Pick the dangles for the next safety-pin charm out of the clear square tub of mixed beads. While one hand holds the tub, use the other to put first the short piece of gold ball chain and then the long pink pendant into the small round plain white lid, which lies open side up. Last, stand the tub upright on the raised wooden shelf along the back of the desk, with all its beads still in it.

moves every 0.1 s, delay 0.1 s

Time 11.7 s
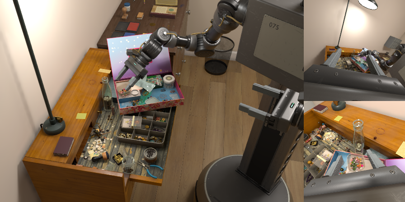C543 R467740532435564459442493581073e568716579 L567645410420507559558489580077e677654340

R500502500499500500500
R499509500497499498500
R498516499496498497500
R498517499497498497500
R499516499498499498500
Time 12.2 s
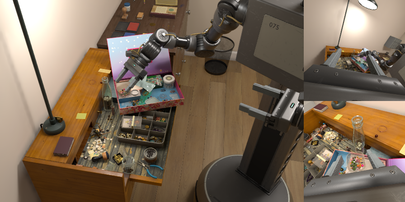C543 R466743532437564456441497581073e567716579 L567645410420507559558489580077e677654340

R500513499499500499500
R501510499
R501505500
hold
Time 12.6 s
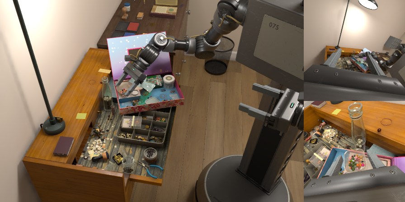C543 R466750532439564454440500580073e568717577 L567645410420507559558489580077e677654340

hold
R500500500500500500495
hold
hold
hold
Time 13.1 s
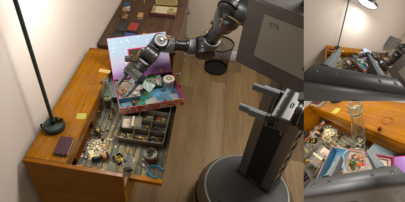C543 R466750532439564454440500580068e568717577 L567645410420507559558489580077e677654340

R500500500500500500495
hold
R500500500500500500495
hold
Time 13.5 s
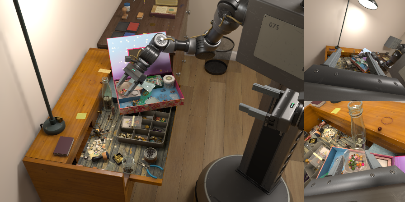C543 R466750532439564454440500580060e568717577 L567645410420507559558489580077e677654340

R500499500500500500495
hold
R500500501500500500495
hold
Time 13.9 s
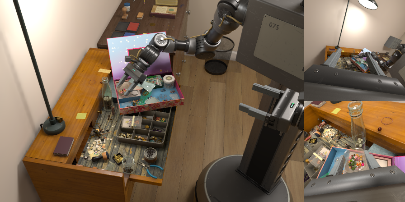C543 R466750532439564454440500580059e568717577 L567645410420507559558489580077e677654340

R500500500500500500505
hold
hold
R500494500
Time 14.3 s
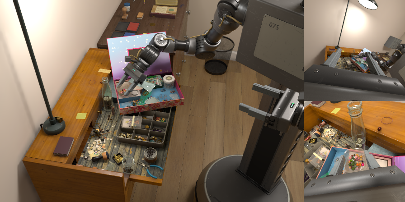C543 R466750532439564454440500580059e568717577 L567645410420507559558489580077e677654340

R500487500e497498503
R501479499e494495506
R502473497500499500500e491492509 L500501500
R505470490500497500500 L496507504500499500500
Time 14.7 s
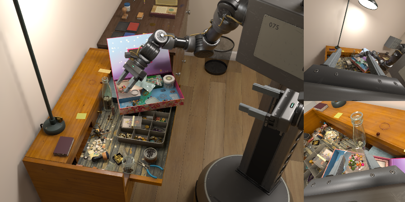C543 R467741531439564454440500580059e565715580 L567646410420507559558489580077e677655340

R509470481500495500500 L490516510499498501500
R513477471500493500500 L484527516499497501500
R516486465500492500500 L479534519499496501500
R518492461499491500500 L477537521499496501500
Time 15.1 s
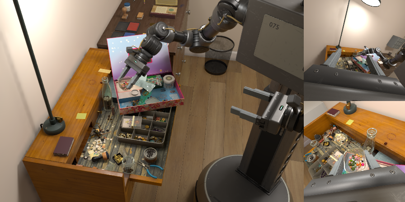C543 R472731520443564449433499574059e560712582 L560656416417507556555491583077e669664342

R519494459499490500500e487499497 L477539522499495501500
R519496460500490500500e485495501 L478538522499495501500
R520496461500490500500 L478538522499496501500
R520496460500490500500 L478539523498496501500e479540525
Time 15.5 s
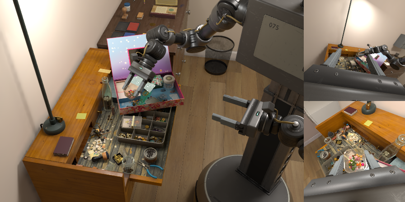C543 R480729502451564441423499564059e554711581 L550673426414506550550493586077e657683350

R519497460499491499500 L478538522498495501500e482539528
R519496460499490500500e481500487 L478538521499495501500e484539531
R519495461500490500500e477494493 L478538521499496502500e486538534
R520496461500490500500e475495489 L477539523499496501500e487536536
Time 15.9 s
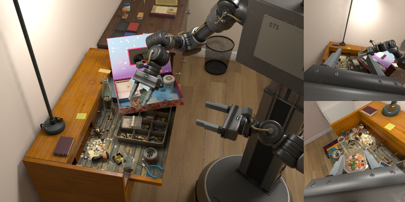C543 R488728485460564435415500552059e546711576 L541690435411505545544496590077e650699363

R520496461500491500500 L477538522499495501500e487532537
R520496461500491500500 L478539522499495501500
R519496462500491500500e478499478 L478538522499495501500
R517497467499491499500e478495484 L477538522499495501500
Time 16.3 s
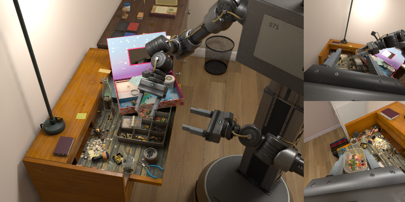C543 R497726468469565430409499541059e536711567 L530707445408505538538498592077e645712380

R513497474499493499500e483497485 L476536522499496501500
R510497480500495500500 L472532522499497501500
R507498486500496500500 L466526521499497501500
R504499492 L460518519
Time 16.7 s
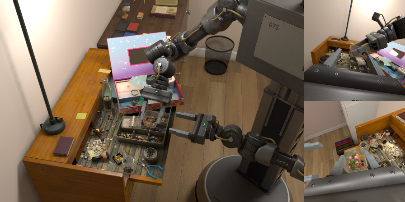C543 R501725459474564428406500533059e531711562 L520719453406503534534500594077e639718392

L458510517
L463503513
L472500509500499499500
L481499505
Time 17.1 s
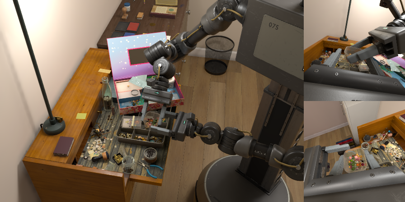C543 R501725458476564427405500532059e530711560 L502723461405503532532500595077e622716407

L487500503
L493500501
hold
hold
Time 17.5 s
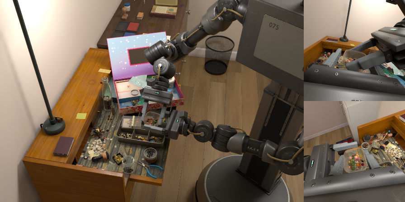C543 R501725458476564427405500532059e530711560 L498723462405504532532500595077e619714409

hold
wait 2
R501501500
hold
hold
